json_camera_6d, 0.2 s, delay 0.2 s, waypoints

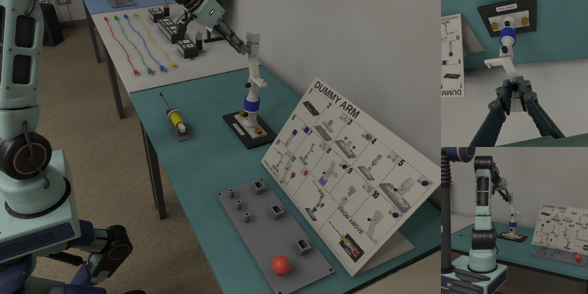R 58 -300 1026, 66 48 58, -41 -41 81, 14. Base. Camera 716, 0 -77 -64
{"arm": {"position": [0.058, -0.300, 1.026], "rotation": [-0.624, 0.778, 0.070, -0.414, -0.406, 0.815], "gripper": 0.014}, "base": [0.000, 0.000, 0.000]}

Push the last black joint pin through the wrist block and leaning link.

{"arm": {"position": [0.066, -0.302, 1.028], "rotation": [-0.621, 0.780, 0.074, -0.415, -0.407, 0.814], "gripper": 0.008}, "base": [0.000, 0.000, 0.000]}
